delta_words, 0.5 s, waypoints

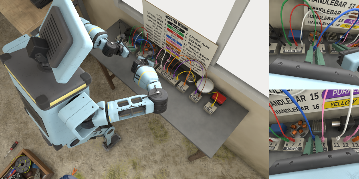R 12 1128 726, 43 64 64, 83 -1 -55, 10. L -112 1070 781, 62 65 43, 56 2 -83, 10. Base. Camera 1189, -9 91 41, 100 10 0

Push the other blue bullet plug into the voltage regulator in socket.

R down 12 close 10 L right 0 close 9 B500500500
